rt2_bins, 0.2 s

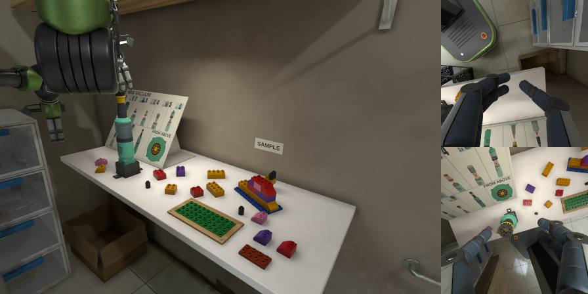R 395 -37 318, 20 -17 -97, -56 -83 3, 77, tips 0 -48 145, 12 46 147, -12 46 147. L 399 276 101, 0 0 -100, 63 77 0, 15, tips 0 17 146, 12 -16 147, -12 -16 147. Base. Camera -256 -548 380, 91 24 -32, 27 -96 3

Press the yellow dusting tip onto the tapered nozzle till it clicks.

0 112 97 129 143 144 128 95 128 128 128 128 128 128 128 128 128 128 128 128 128 128 128 223 128 128 128 128 128 128 128 128 128 128 128 128
